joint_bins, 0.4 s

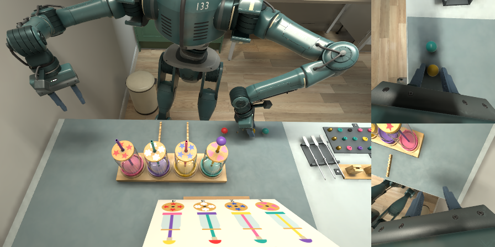R joints 77 58 -60 100 87 -100 -5, 482 -288 235, 12 13 -98, 71 -70 0, 48. L joints 91 62 -126 130 -123 92 -16, 303 352 39, 1 50 -87, 100 -2 0, 38. Torso joints 415. Base. Camera 770 156 726, -52 -11 -84, -24 97 2

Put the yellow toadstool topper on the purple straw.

128 128 128 128 128 128 128 111 124 128 132 127 127 129 128 37 128 128 128 128
